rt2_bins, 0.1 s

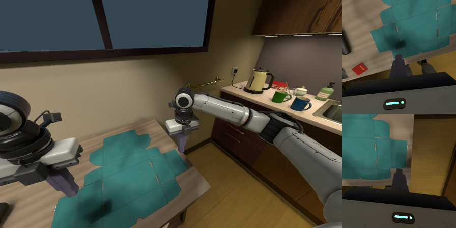R 469 -205 145, 0 0 -100, 0 -100 0, 0. L 399 172 209, 0 0 -100, 0 -100 0, 0. Base. Head -21 33. Camera 153 -32 565, 79 -31 -54, -36 -93 0

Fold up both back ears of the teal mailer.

0 128 128 128 128 128 128 255 128 128 128 128 128 128 255 129 128 129 128 128
